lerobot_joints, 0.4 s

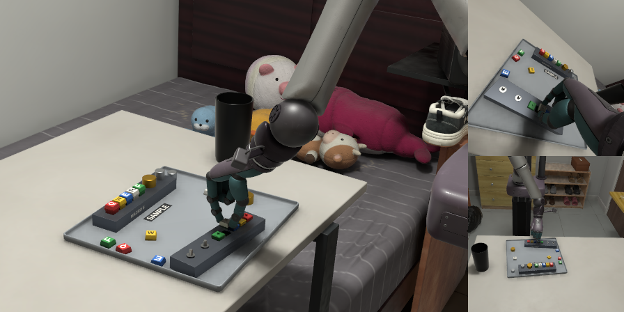R joints 10 53 35 119 52 -41 -49, 497 133 59, 0 0 -100, 100 -6 0, 6, tips 15 31 124, 16 60 126, 7 44 71, -10 41 63, -21 39 57. Torso joints 813. Base. Camera -109 1058 675, 49 -77 -41, -83 -56 5
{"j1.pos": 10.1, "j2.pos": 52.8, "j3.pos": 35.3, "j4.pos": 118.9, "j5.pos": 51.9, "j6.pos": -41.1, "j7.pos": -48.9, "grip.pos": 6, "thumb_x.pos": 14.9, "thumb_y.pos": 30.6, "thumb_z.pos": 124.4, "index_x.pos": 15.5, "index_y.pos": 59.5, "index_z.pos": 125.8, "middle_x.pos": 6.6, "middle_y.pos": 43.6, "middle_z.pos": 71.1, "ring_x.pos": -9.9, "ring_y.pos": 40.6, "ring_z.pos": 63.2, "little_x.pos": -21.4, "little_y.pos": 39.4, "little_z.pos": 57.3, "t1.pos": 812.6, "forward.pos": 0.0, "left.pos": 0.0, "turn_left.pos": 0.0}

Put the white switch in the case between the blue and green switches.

{"j1.pos": 9.4, "j2.pos": 54.3, "j3.pos": 35.0, "j4.pos": 118.5, "j5.pos": 51.0, "j6.pos": -42.4, "j7.pos": -47.8, "grip.pos": 0, "thumb_x.pos": 15.0, "thumb_y.pos": 34.6, "thumb_z.pos": 123.5, "index_x.pos": 15.6, "index_y.pos": 55.8, "index_z.pos": 124.8, "middle_x.pos": 6.5, "middle_y.pos": 43.4, "middle_z.pos": 71.7, "ring_x.pos": -10.0, "ring_y.pos": 40.7, "ring_z.pos": 63.8, "little_x.pos": -21.1, "little_y.pos": 39.4, "little_z.pos": 57.2, "t1.pos": 812.6, "forward.pos": 0.0, "left.pos": 0.0, "turn_left.pos": 0.0}
